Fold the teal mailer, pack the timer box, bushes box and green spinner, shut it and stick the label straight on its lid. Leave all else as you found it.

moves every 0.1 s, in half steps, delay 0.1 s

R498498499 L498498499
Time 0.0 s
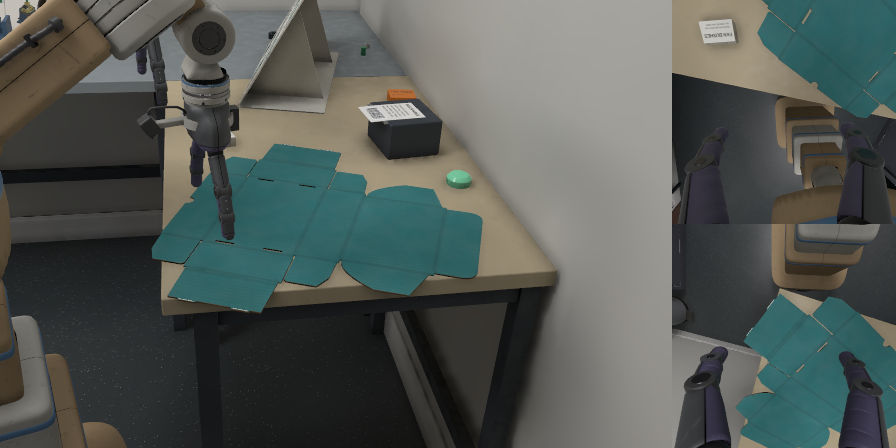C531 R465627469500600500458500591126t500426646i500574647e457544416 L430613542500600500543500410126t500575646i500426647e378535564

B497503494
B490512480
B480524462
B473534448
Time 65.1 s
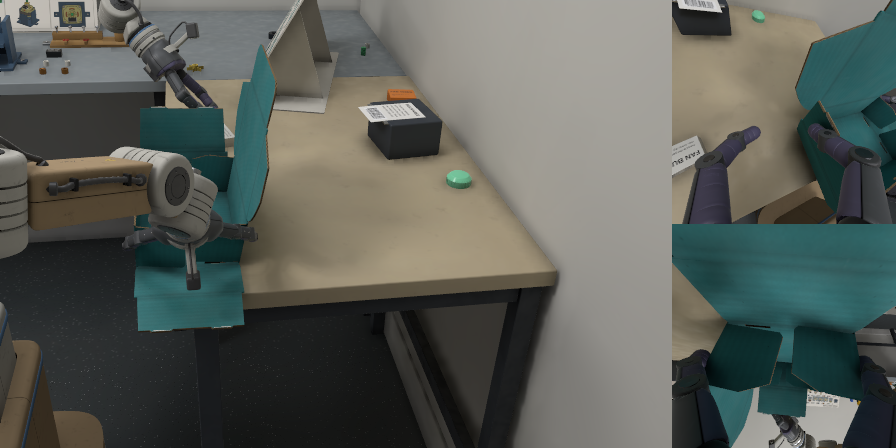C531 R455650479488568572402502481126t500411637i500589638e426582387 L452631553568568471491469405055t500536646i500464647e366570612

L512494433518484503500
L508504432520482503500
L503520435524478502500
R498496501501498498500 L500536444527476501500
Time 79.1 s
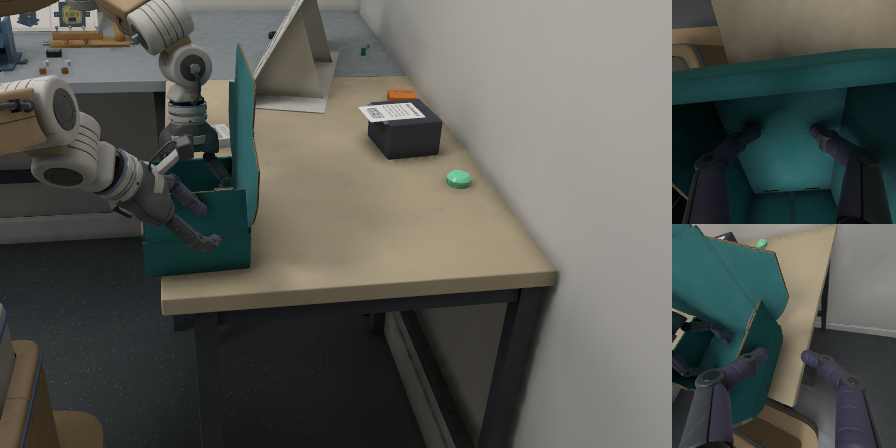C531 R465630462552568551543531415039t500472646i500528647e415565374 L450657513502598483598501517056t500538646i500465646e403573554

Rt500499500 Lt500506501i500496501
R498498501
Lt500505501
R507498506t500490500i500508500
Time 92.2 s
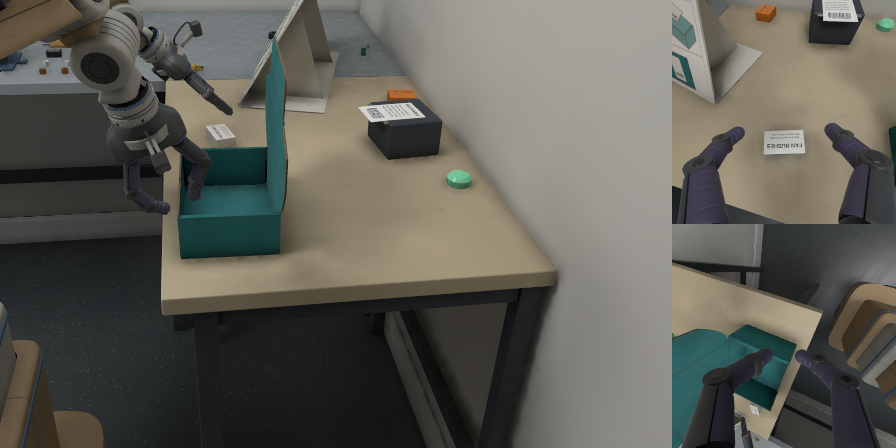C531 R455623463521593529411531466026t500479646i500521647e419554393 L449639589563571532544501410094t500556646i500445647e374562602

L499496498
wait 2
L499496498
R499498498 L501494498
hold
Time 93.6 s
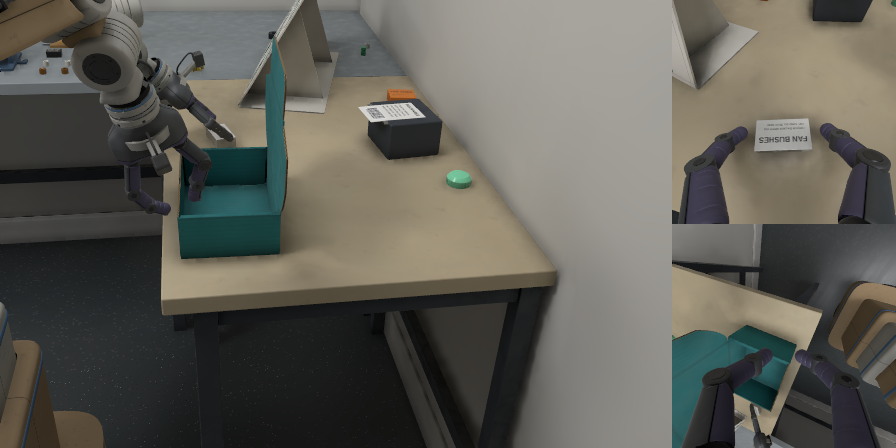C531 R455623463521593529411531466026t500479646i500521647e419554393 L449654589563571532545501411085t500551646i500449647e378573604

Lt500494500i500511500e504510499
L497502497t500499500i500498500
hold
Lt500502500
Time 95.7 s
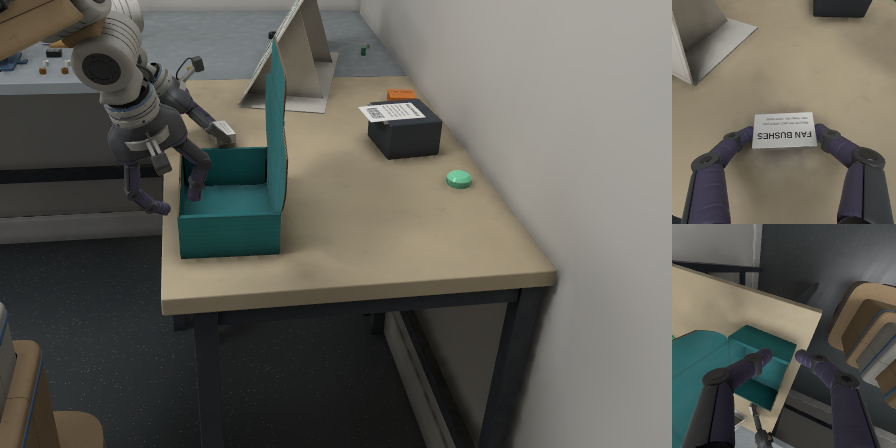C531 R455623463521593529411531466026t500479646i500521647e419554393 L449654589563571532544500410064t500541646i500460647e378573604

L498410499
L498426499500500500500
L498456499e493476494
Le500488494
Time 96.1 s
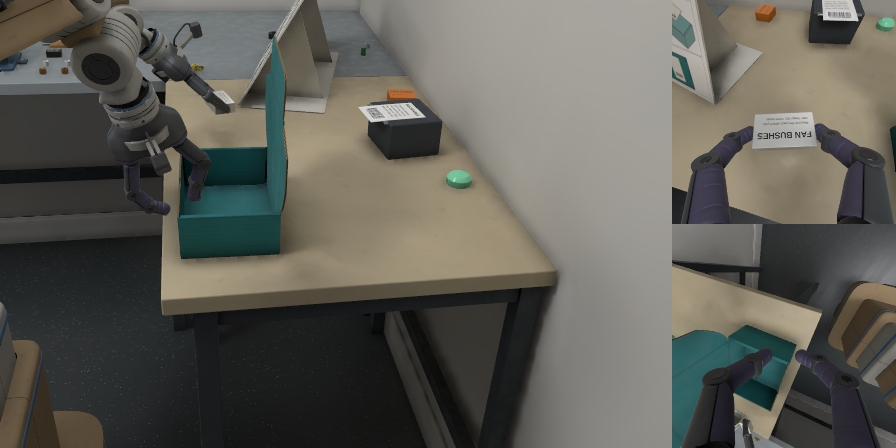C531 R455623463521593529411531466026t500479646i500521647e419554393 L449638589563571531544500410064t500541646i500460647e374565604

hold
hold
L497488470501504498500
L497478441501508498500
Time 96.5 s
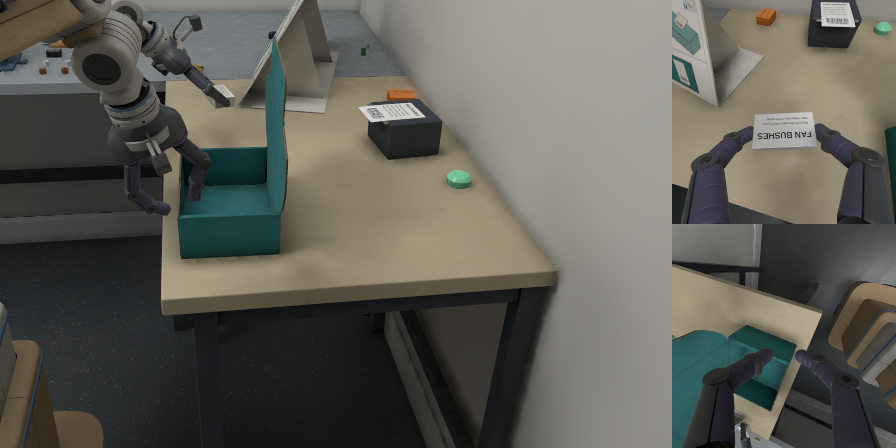C531 R455623463521593529411531466026t500479646i500521647e419554393 L449636589563571531544500410064t500541646i500460647e373563604

L498468415500510500500
L500466399500510500500e541454430
L510472393502512501500e543450416
L518480391502514501500e543466416
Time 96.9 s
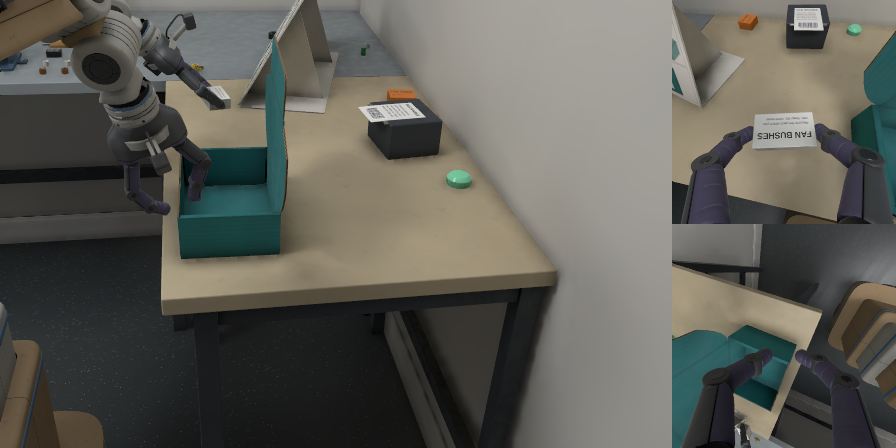C531 R455623463521593529411531466026t500479646i500521647e419554393 L449631573566571527538500408064t500541646i500460647e380557594

L528490396499514502500e541486422
L533494397498514499500
L539498399498514499500
L545504400500514500500
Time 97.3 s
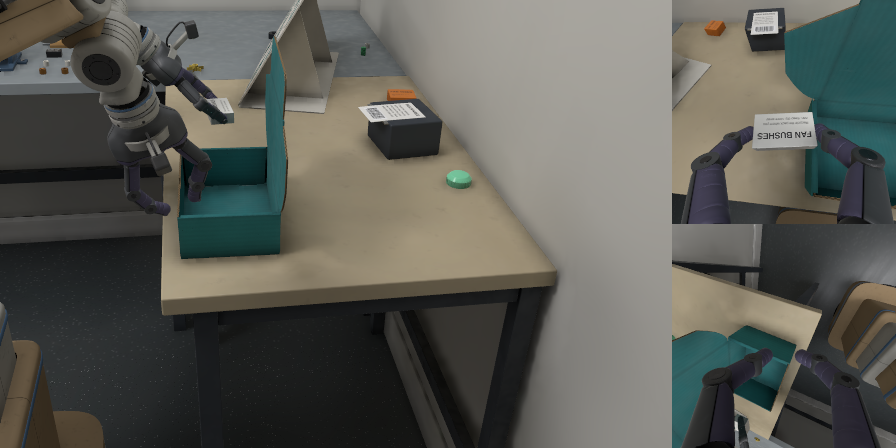C531 R455623463521593529411531466026t500479646i500521647e419554393 L455628551568571521529500404064t500541646i500460647e388552577

L554510405500514500500
L558516414501512498500
L554518427499510498500
L541520445499510498500
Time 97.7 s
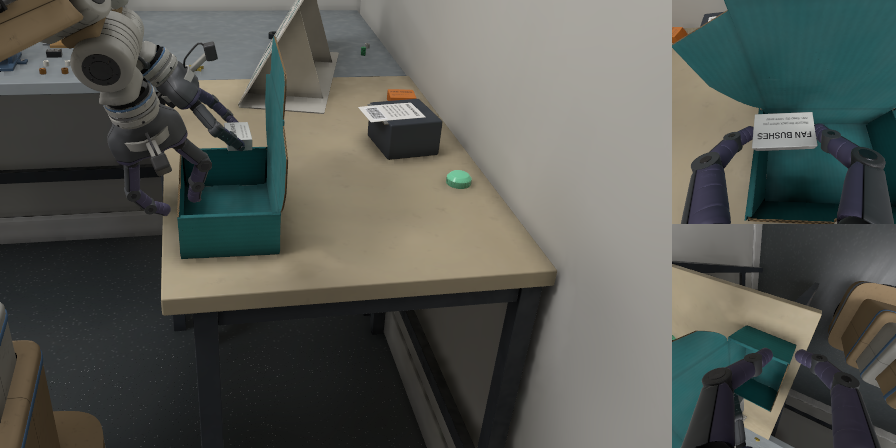C531 R455623463521593529411531466026t500479646i500521647e419554393 L467631530569571515520501402064t500541646i500460647e396556561

L525550469
L508582492
L499592504
R498496501 L497582505
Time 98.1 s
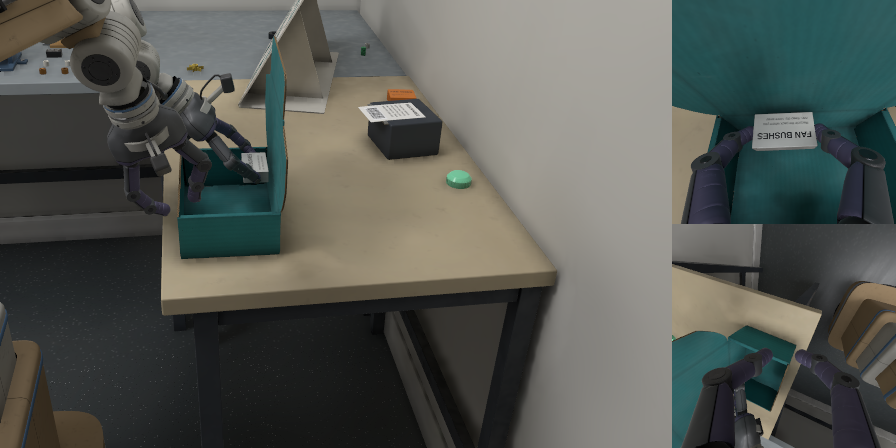C531 R455623463521593529411531466026t500479646i500521647e419554393 L473642522570571512516501401064t500541646i500460647e401565555

L495556503
L496534501
L498512501
hold
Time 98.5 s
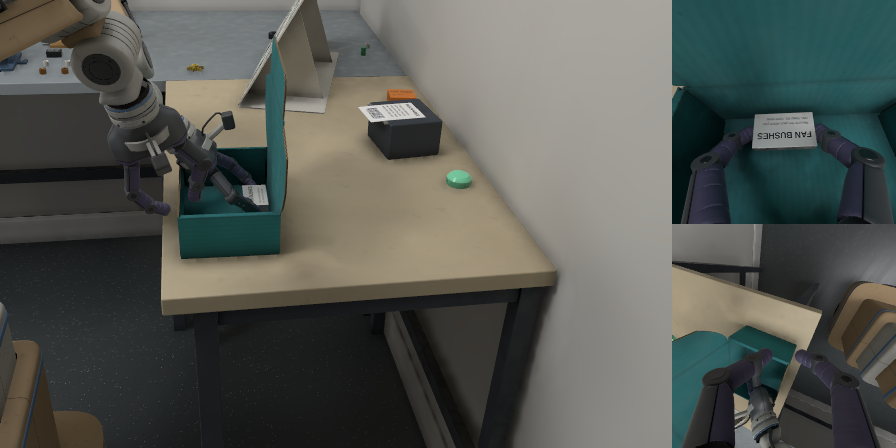C531 R455623463521593529411531466026t500479646i500521647e419554393 L473655522570571512516500401064t500541646i500460647e403574554

hold
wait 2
L495496503
L495498505
hold
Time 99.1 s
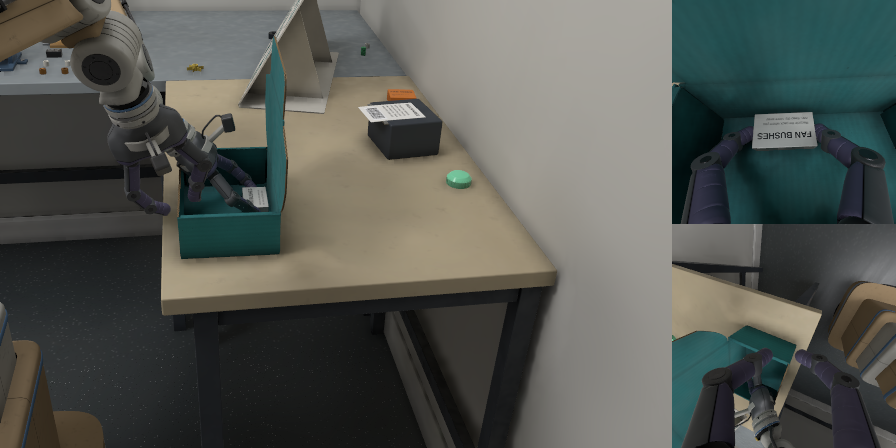C531 R455623463521593529411531466026t500479646i500521647e419554393 L473656523570571512516500401064t500541646i500460647e403574554

hold
L498496501
hold
Lt500494500i500509499
Lt500499500i500501500
Lt500502500i500498500
Lt500504500i500496500
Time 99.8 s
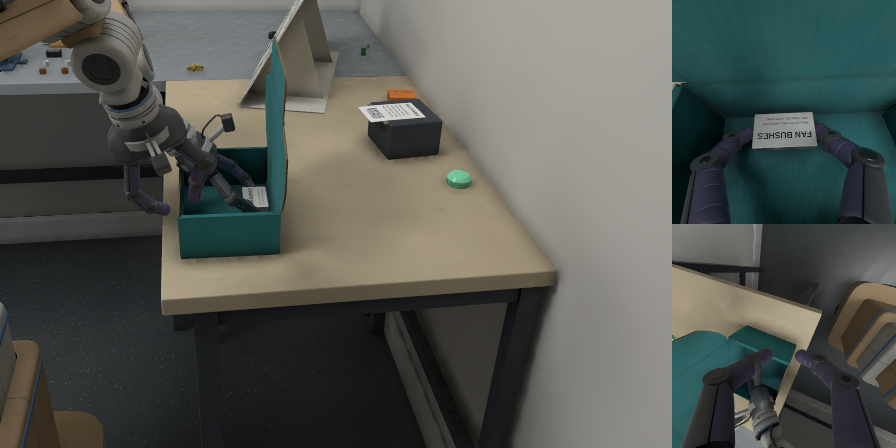C531 R455623463521593529411531466026t500479646i500521647e419554393 L473656523570571512516500401066t500542646i500459647e403574554

Lt500506500i500494500
Lt500505500i500494500
Li500496500
Lt500501500i500499500
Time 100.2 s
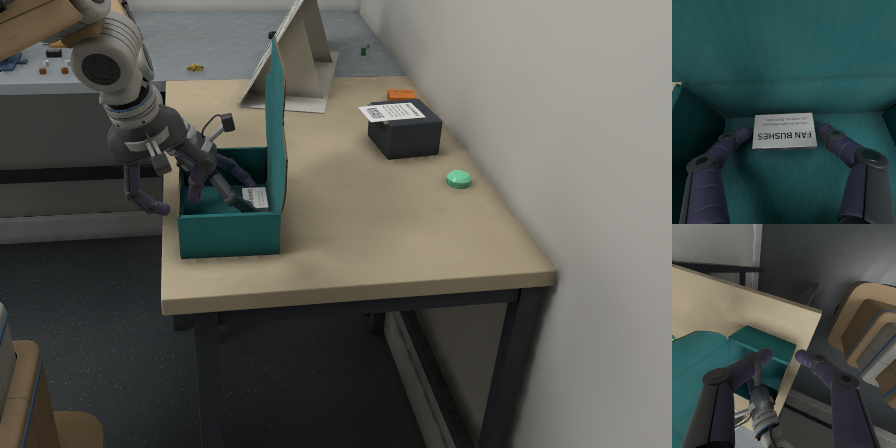C531 R455623463521593529411531466026t500479646i500521647e419554393 L473656523570571512516500401078t500548646i500453647e403574554

L494488500
L490470499
L478446498
L464424497
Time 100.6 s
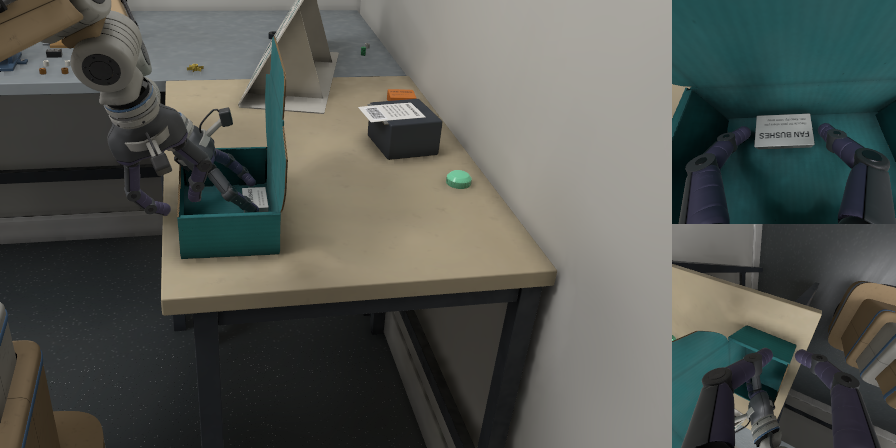C531 R455623463521593529411531466026t500479646i500521647e419554393 L472652523570571512516500401079t500548646i500453647e403572555

L456418495
L456426495
L468448496
L484474498
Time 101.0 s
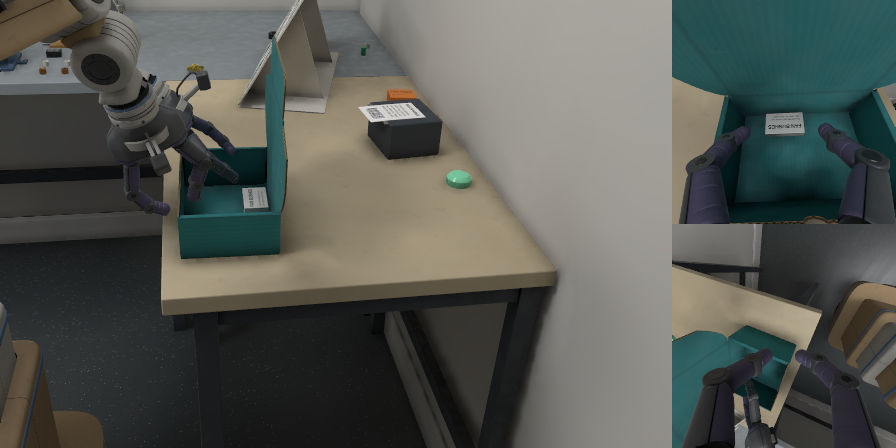C531 R455623463521593529411531466026t500479646i500521647e419554393 L463637521570570511516500401079t500548646i500453647e399561557

L494492500
L498496501
hold
L494494515499496502500t500498500i500503500
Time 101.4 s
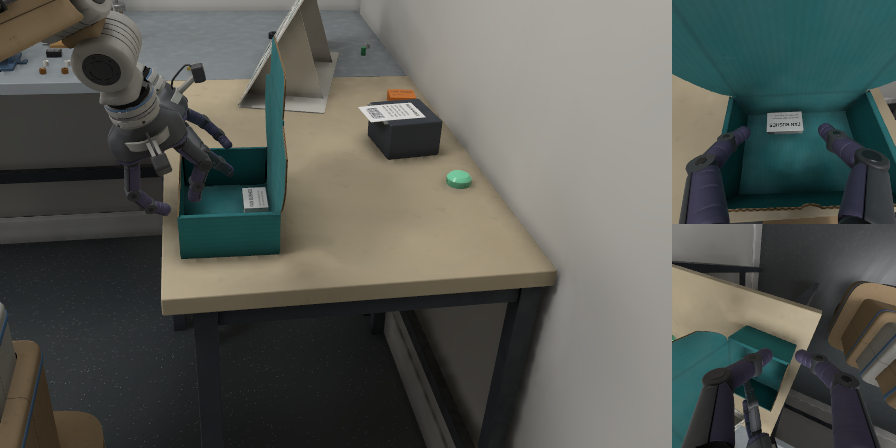C531 R455623463521593529411530466026t500479646i500521647e419554393 L462635521570571512516500401079t500548646i500453647e398559556

L489490541498490508500t500494500i500509500
L485484571497484512500t500498500i500503500e483478541
L481480594496478515500t500493500i500509500e475468549
L479476604495474517500t500501500i500498500e473474555
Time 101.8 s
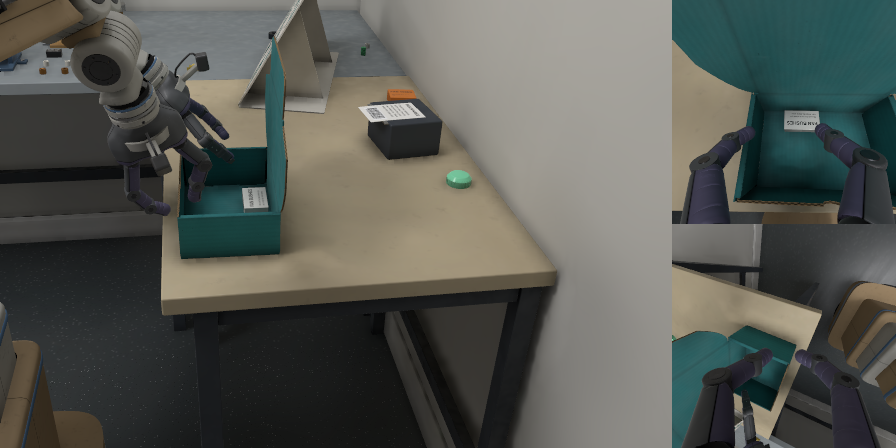C531 R455623463521593529411531466026t500479646i500521647e419554393 L461633531565575516524500403070t500545646i500458647e396557561

L478476606495472517500t500501500e474484559
L479478604495474517500e475490555
L478478606495474517500e469482546
L478478606495474517500e470480536
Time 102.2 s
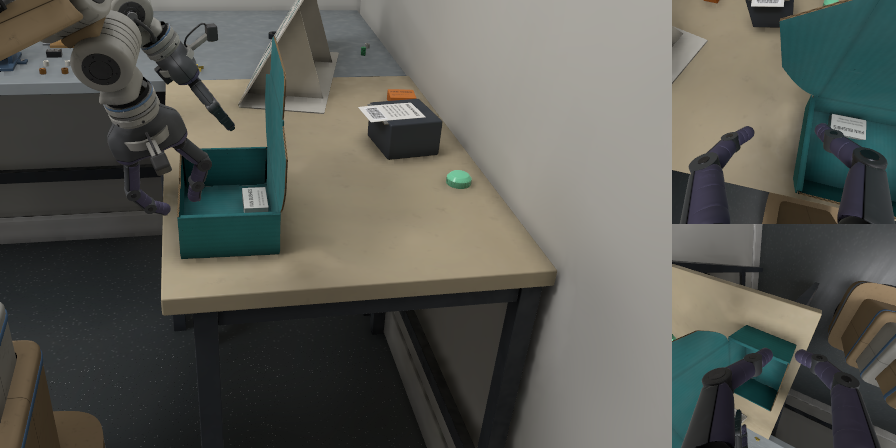C531 R455623463521593529411531466026t500479646i500521647e419554393 L456629554551583524542501409071t500545646i500457647e390552573

L480478606497476518500e475488533
L484482607500482516500e481500534
L488488609502488515500e483506533
L490490609503492513500e486508529
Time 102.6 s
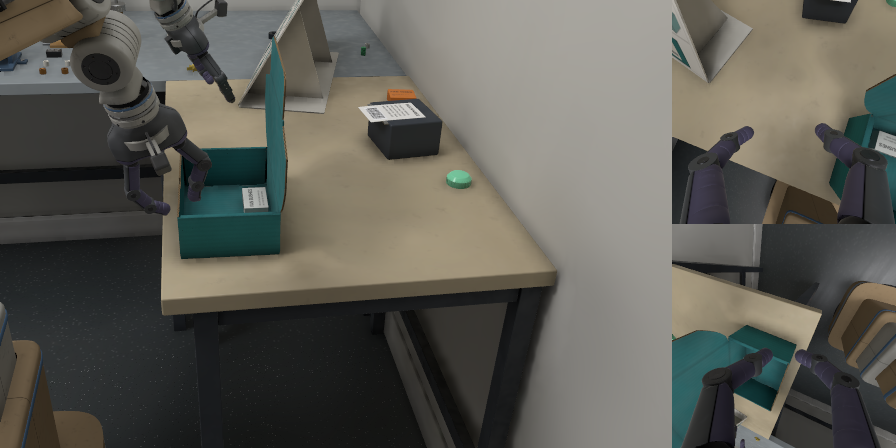C531 R455623463521593529411531466026t500479646i500521647e419554393 L452626576536589529555505416072t500545646i500456647e384549582

L490488607503494511500e489508524
L490488607503496511500e495510517
L492490608505496512500e503516511
L493490597505496512500e511520505
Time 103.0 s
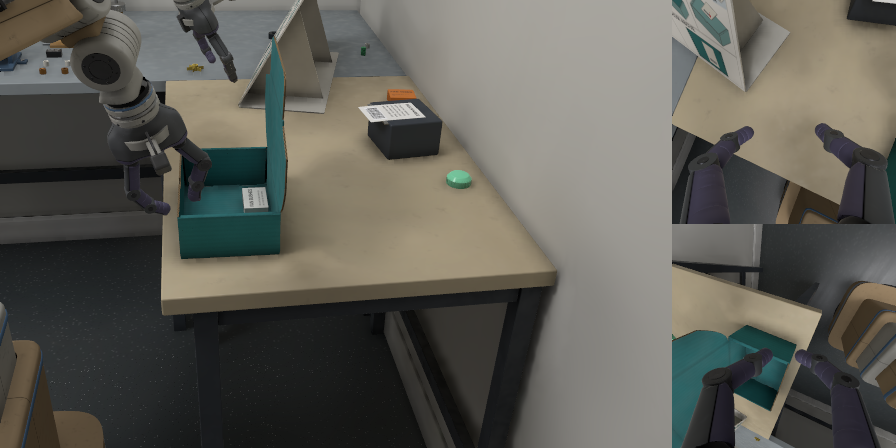C531 R455623463521593529411531466026t500479646i500521647e419554393 L451624599527591531557511419072t500545646i500456647e380550588

L492492585504496509500e515516498
L494494554503496505500
L496494524
L497496503502500501500
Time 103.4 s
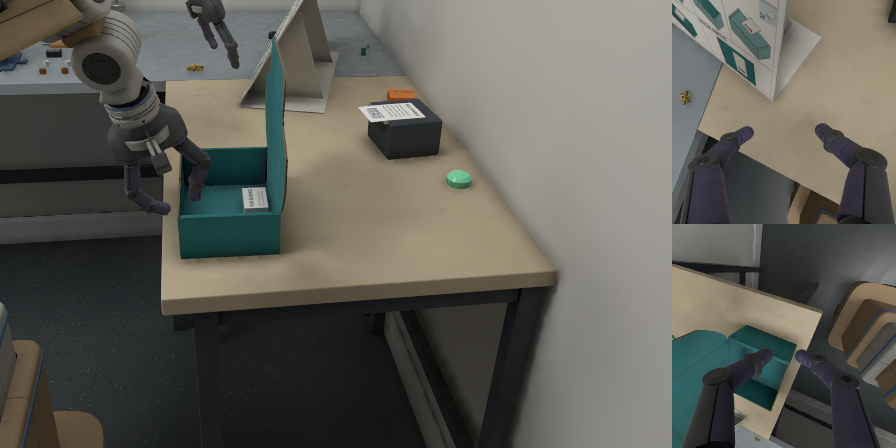C531 R455623463521593529411531466026t500479646i500521647e419554393 L449624615520592533559516421072t500545646i500456647e381553589

hold
hold
B501501497
B504504489
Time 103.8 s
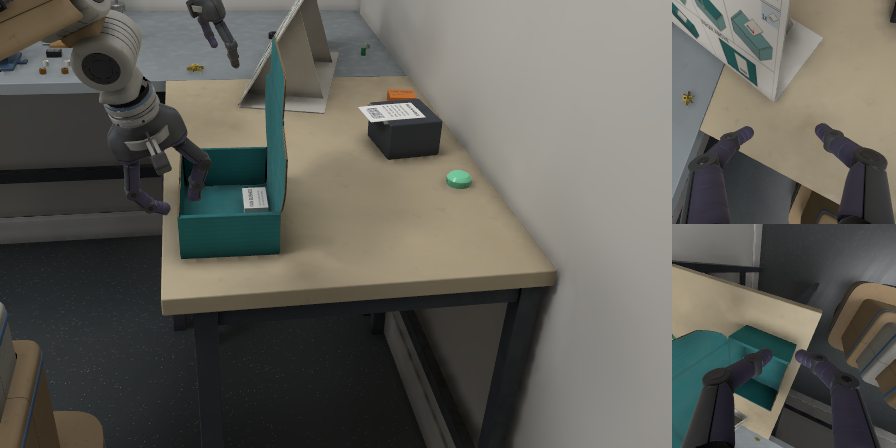C531 R455623463521593529411531466026t500479646i500521647e419554393 L450624615520592534558516420072t500545646i500456647e381553589

B509508477
B514512464
L500498500 B519516452
B522519442
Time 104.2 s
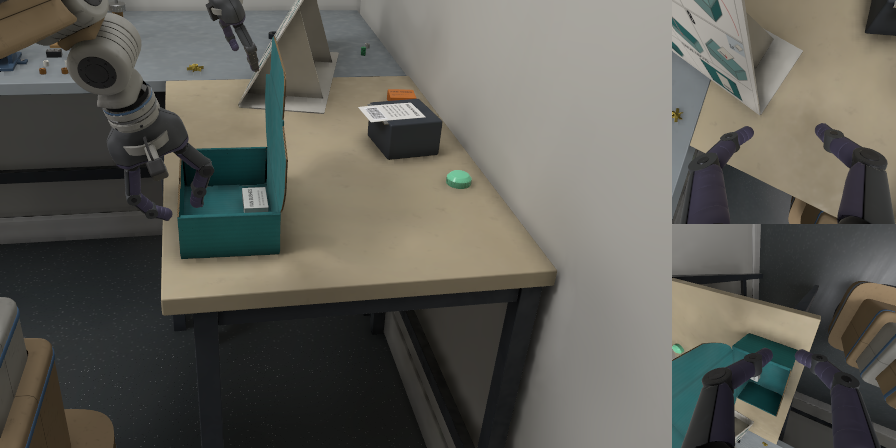C531 R457623458523593527409531473026t500479646i500521647e416554392 L463624610523592532552516416072t500545646i500456647e391553590

B526522433
B529524427
B530525423
B532526419
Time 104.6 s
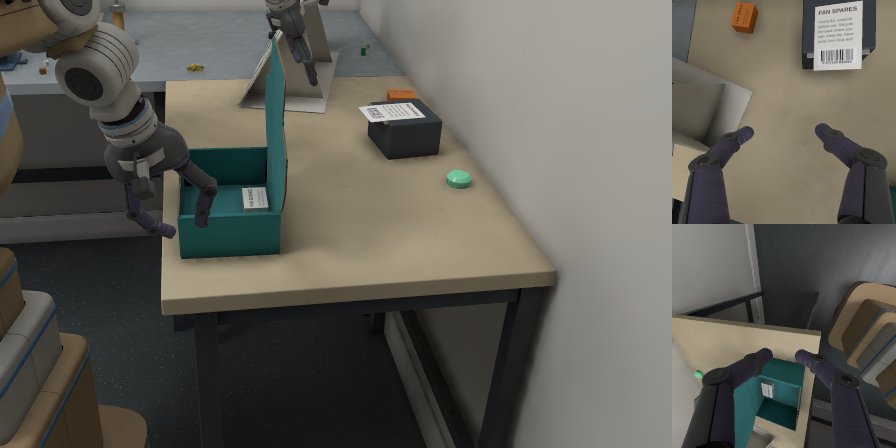C531 R460623446528593522405531491026t500479646i500521647e408554388 L496623594529592527535516408072t500545646i500456647e419553588

B532526420
B530525424
B528523428
B526521434
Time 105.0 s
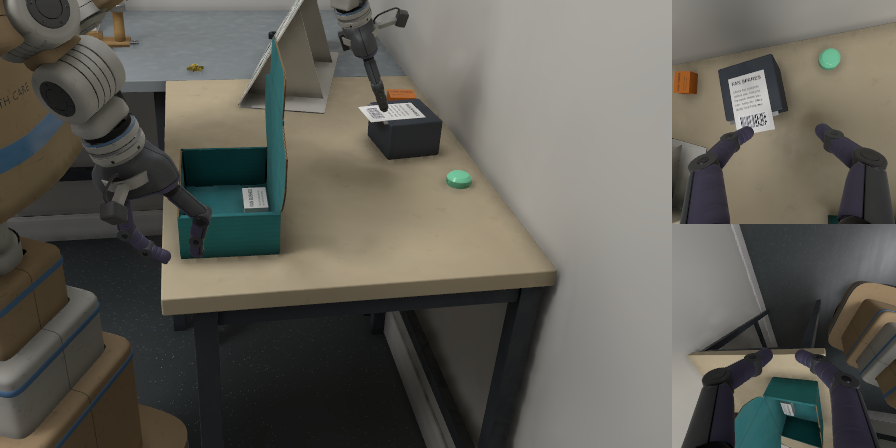C531 R460623431532593515406530513026t500479646i500521647e396554387 L529624567534592520513516402072t500545646i500456647e453553579

B523519442
B519517451
B514512463
B509508475
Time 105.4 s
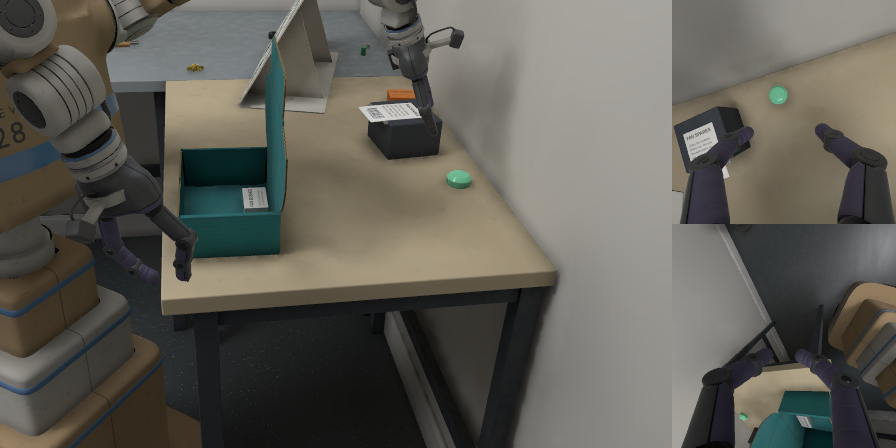C531 R459623421534593510409530528026t500479646i500521647e388554388 L549624544537592514497517401072t500545646i500456647e477553567

B504504488
hold
hold
hold
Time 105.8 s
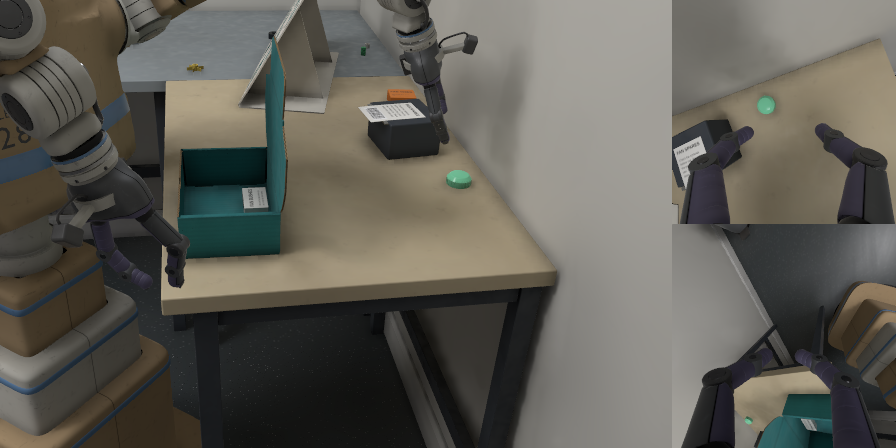C531 R458623419535593509410531531026t500479646i500521647e385554388 L552623539537592513494516402072t500545646i500456647e483553563

hold
L510514517495494498500
L526530536488486494500
L542548556484478490500e523548544
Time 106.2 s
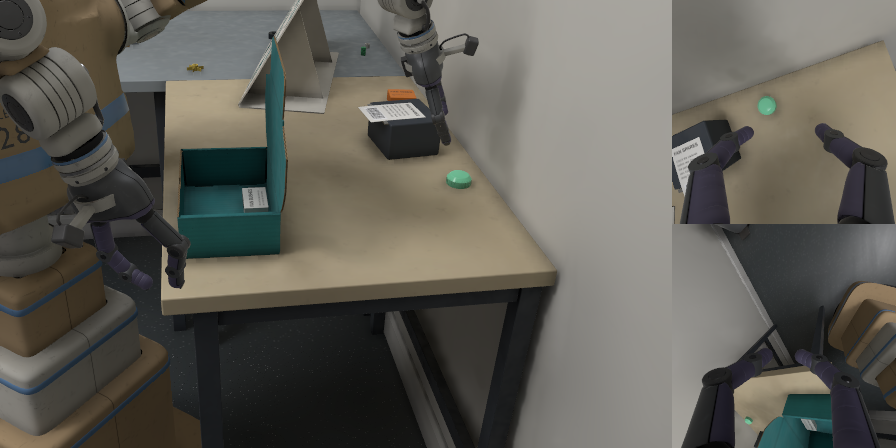C531 R458623419535593509410531531026t500479646i500521647e385554388 L552624540538592512495515401072t500545646i500456647e483553564

L547554562481476489500e524556546
L543550559484476490500e520558542
L533538546488482493500
L516520525493490494500
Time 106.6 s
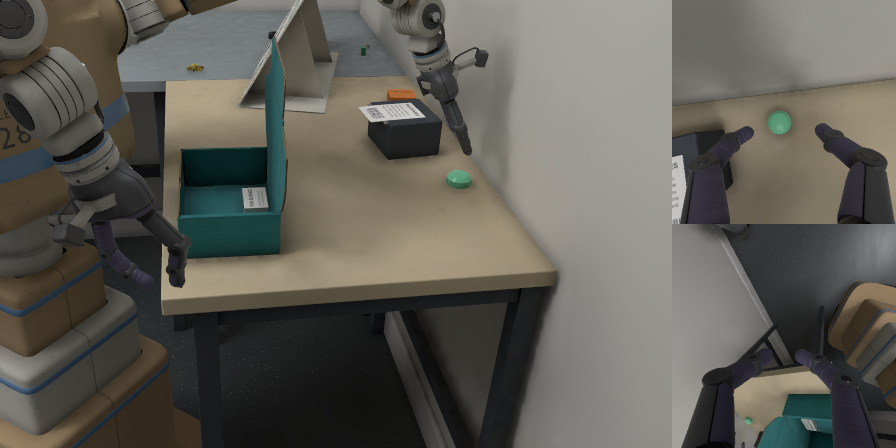C531 R458623419535593509410531531026t500479646i500521647e385554388 L563637553542590508514502401072t500545646i500456647e487564574

hold
L496496500
hold
hold
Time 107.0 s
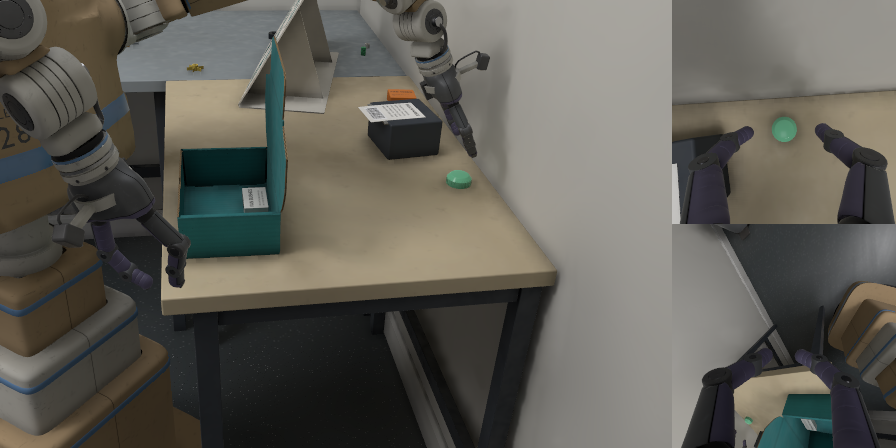C531 R458623419535593509410531531026t500479646i500521647e385554388 L565638555543590507517500401072t500545646i500456647e488566576

hold
L496496497
L495496494
hold
hold
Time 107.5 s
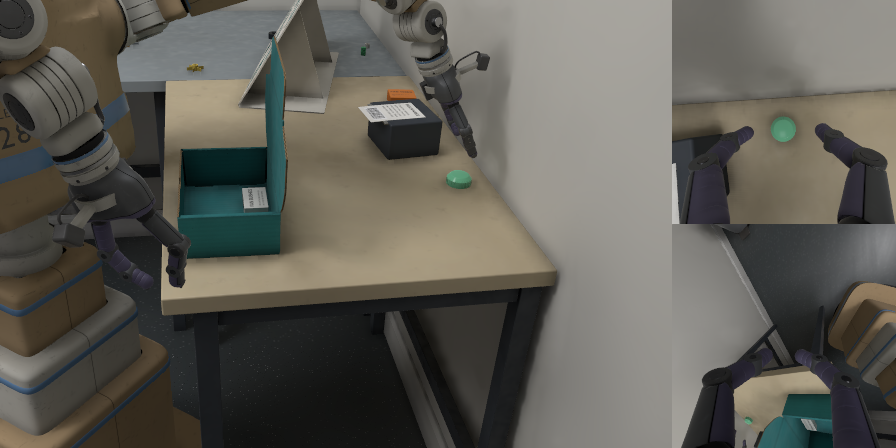C531 R458623419535593509410531531026t500479646i500521647e385554388 L565638554543590507516500401072t500545646i500456647e488566576

hold
L496528502t500495500i500505500
L498560501e513546500
L498576501t500495500i500505500e514556502
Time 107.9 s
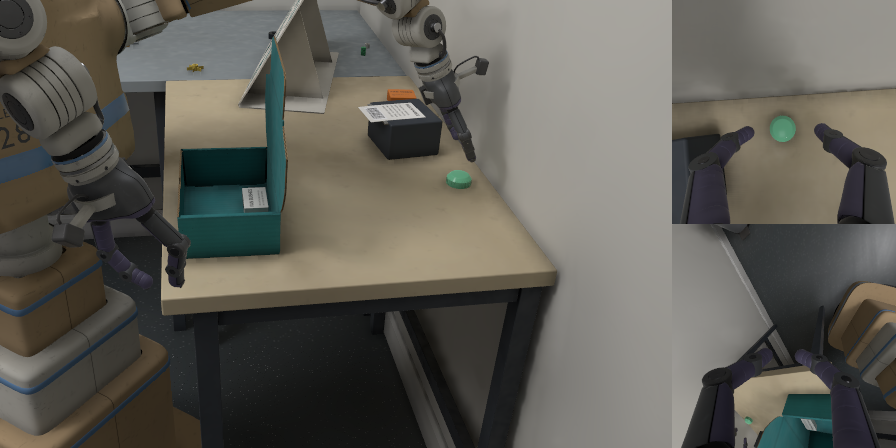C531 R458623419535593509410531531026t500479646i500521647e385554388 L564640554543590507517500401070t500544646i500457647e488567576

L498570501i500504500e512554501
L496550500t500494500i500509499
L496530500t500497500i500504500
L496510500t500501500i500499500
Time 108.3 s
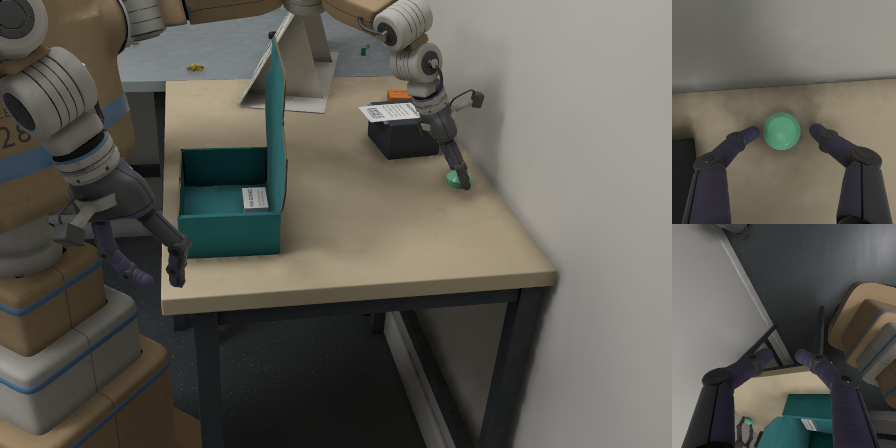C531 R458623419535593509410531531026t500479646i500521647e385554388 L565656554543590508517500401054t500537646i500465646e490577578

Lt500502500i500496500
hold
hold
L497496499t500495500i500505500
Li500505500
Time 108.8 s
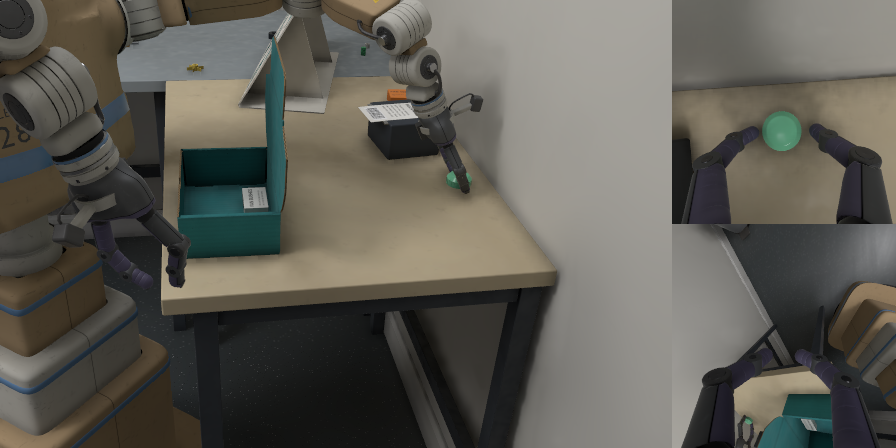C531 R458623419535593509410531531026t500479646i500521647e385554388 L565657554543590507517500401059t500538646i500463646e490578578

Lt500495500i500505500
Lt500495500i500505500
Lt500495500i500505500
Lt500495500i500505500
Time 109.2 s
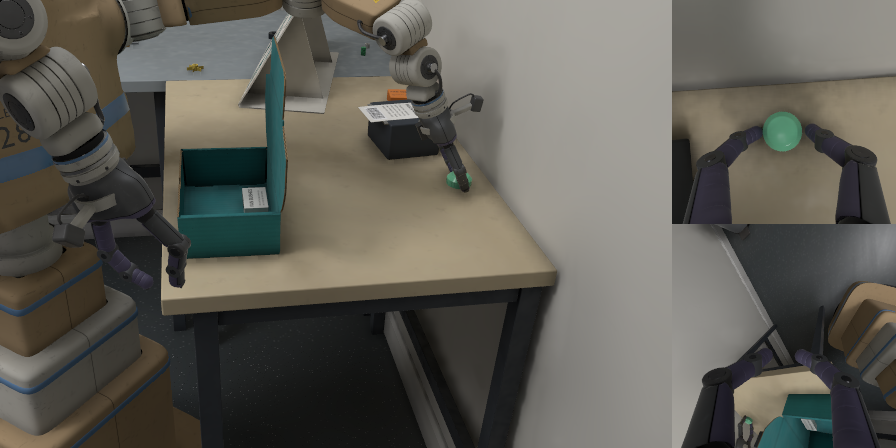C531 R458623419535593509410531531026t500479646i500521647e385554388 L565657554543590507517500401047t500532646i500468647e491578578

Lt500499500i500501500
Lt500496499i500507499
Lt500492498i500513497
Lt500488497i500517495
hold
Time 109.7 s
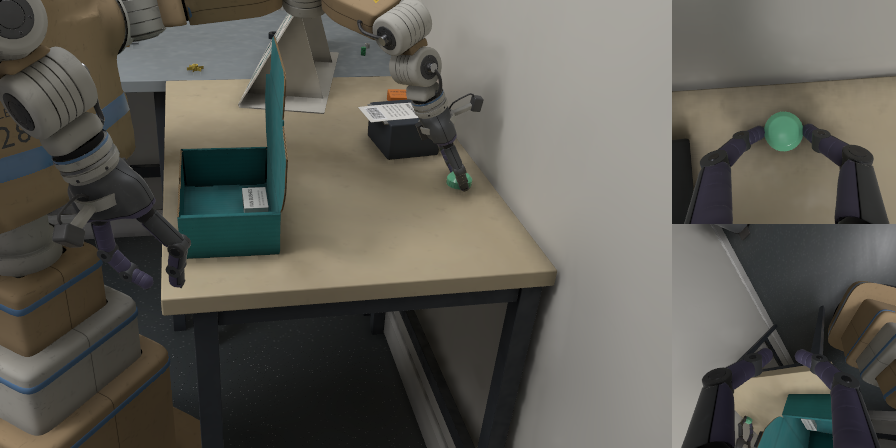C531 R458623419535593509410531531026t500479646i500521647e385554388 L565657554543590507517500401041t500529646i500471647e491578578

Lt500487497i500517496
L496494500
L496482500
L496462500
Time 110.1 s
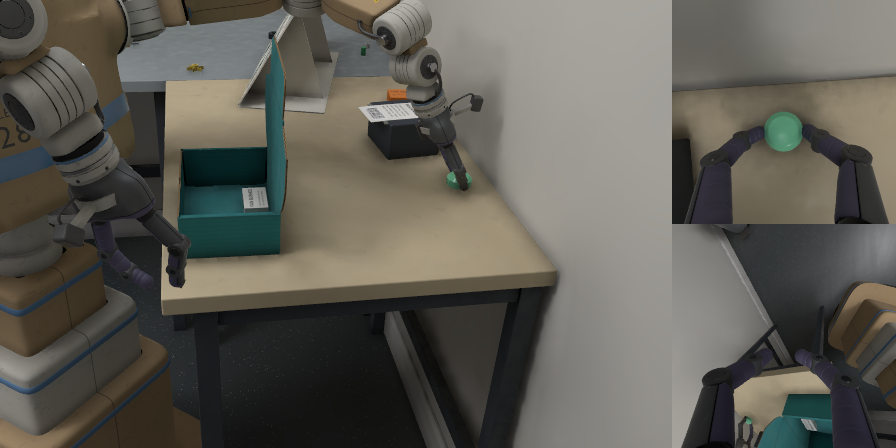C531 R458623419535593509410531531026t500479646i500521647e385554388 L565657554543590507516500401040t500528646i500471647e490578578

L497434499
L497414499
L496414500
L496424500
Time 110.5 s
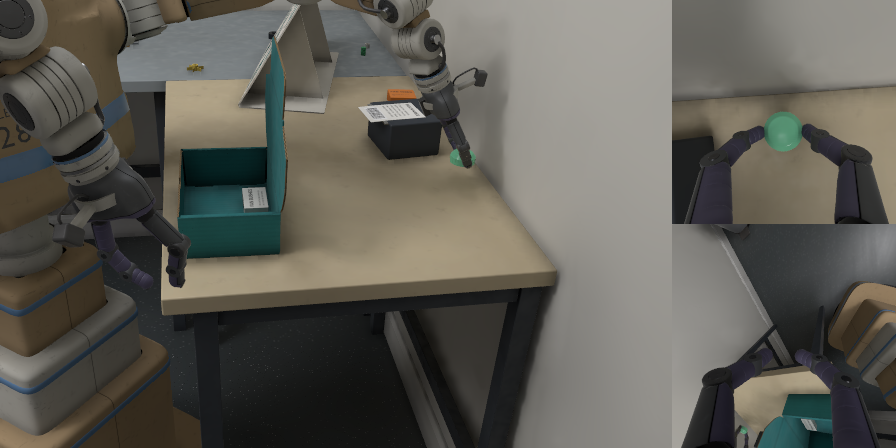C531 R458623419535593509410531531026t500479646i500521647e385554388 L565643554543590507516500401040t500528646i500471647e489573578

L496456500
L497482499
hold
hold
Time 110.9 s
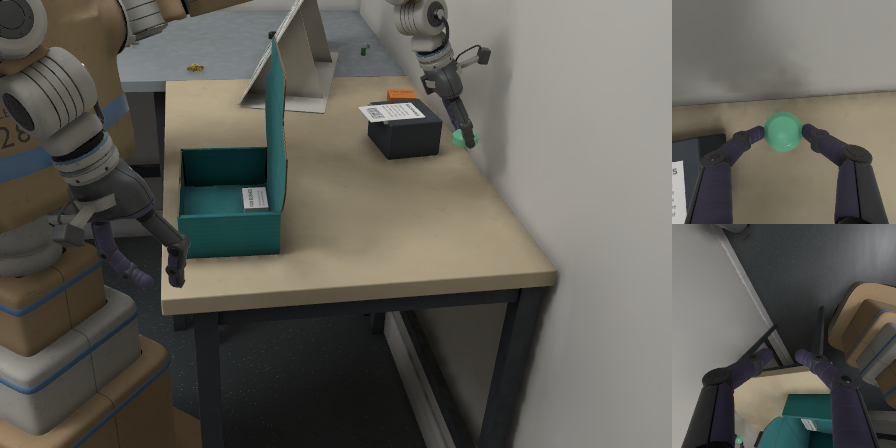C531 R458623419535593509410531531026t500479646i500521647e385554388 L565636554543590507516500401040t500528646i500471647e488568577

L488488494
L481478487500502500500
L470464474501504502500
L462452461503506501500
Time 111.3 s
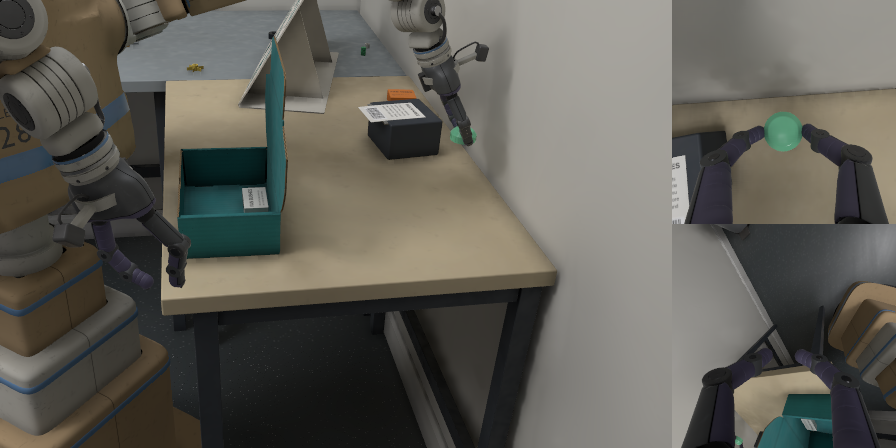C531 R458623419535593509410531531026t500479646i500521647e385554388 L563634553543590507516500401040t500528646i500471647e488567577

L451438448503508501500e484450475
L444430442504508503500e472434469
L440426442504508503500e470432461
L439424440502510504500e470438459
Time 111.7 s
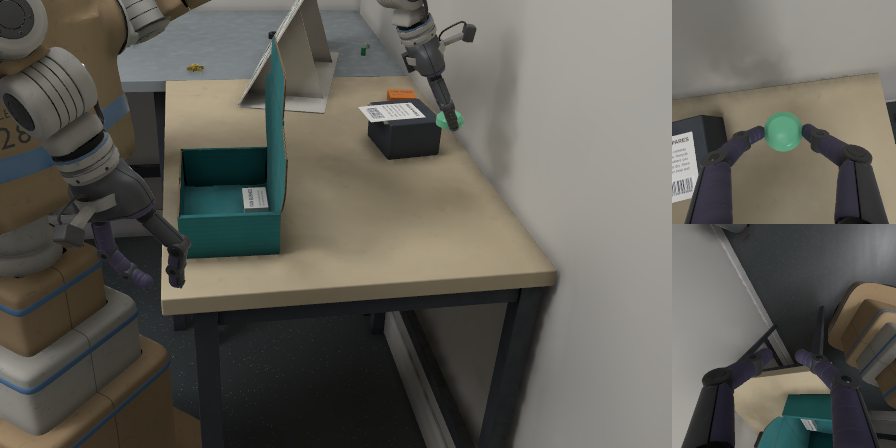C531 R458623419535593509410530531026t500479646i500521647e385554388 L553621542543590506510502401040t500528646i500471647e484557574

L440426442503510505500e463440455
L439424445502506504500e460442457
L439424449488494499500e458448478
L438422452474484497500e460456504
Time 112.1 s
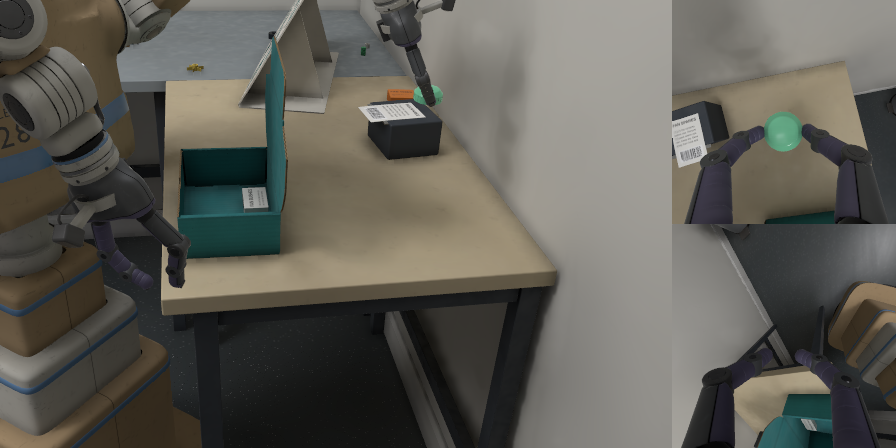C531 R458623419535593509410530531026t500479646i500521647e385554388 L541605530542591505505503400040t500528646i500471647e476543567

L437420457469478495500e458460515
L436418457466476494500e457460516
L434424458467476496500
L431428457465476497500
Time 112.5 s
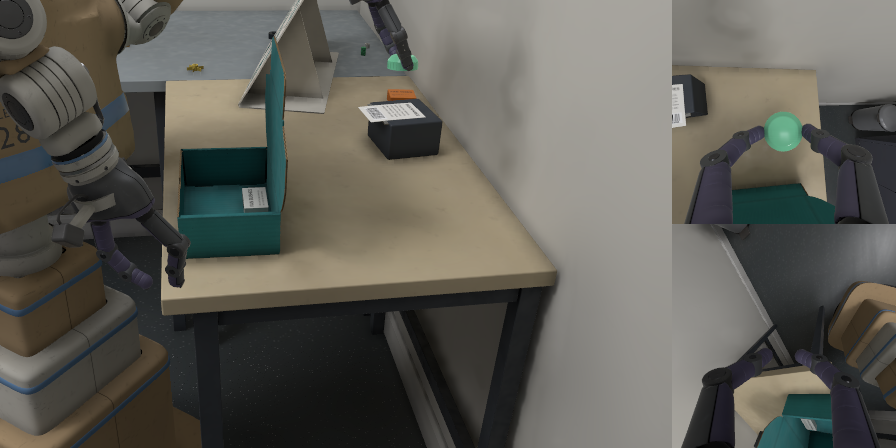C531 R458623419535593509410531531026t500479646i500521647e385554388 L528589520546588491520480404040t500528646i500471647e467534570

L426440460469476506500e464474508
L418450461472478515500e462474500
L409462466474480524500e471482500
L402472466472482531500e477488507
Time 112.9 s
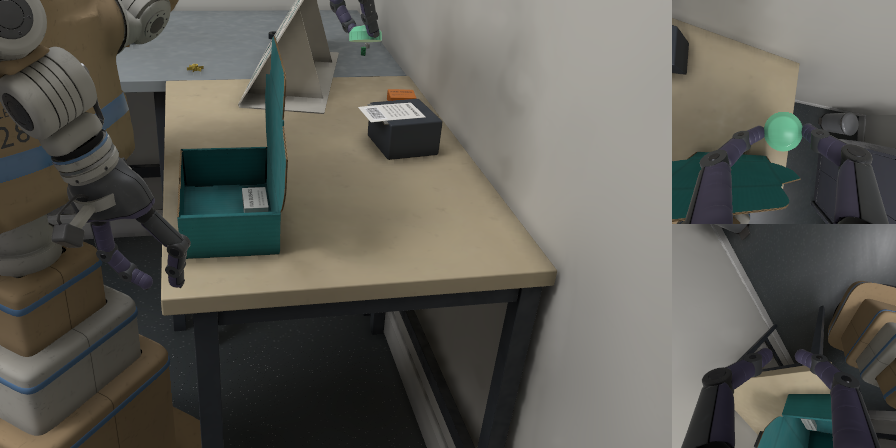C531 R458623419535593509410530531026t500479646i500521647e385554388 L512578511544587480537462415040t500528646i500471647e459528573

L401478467474482534500e483492510
L399480468474482534500e493498514
L400484470474482534500
L402490471474482534500
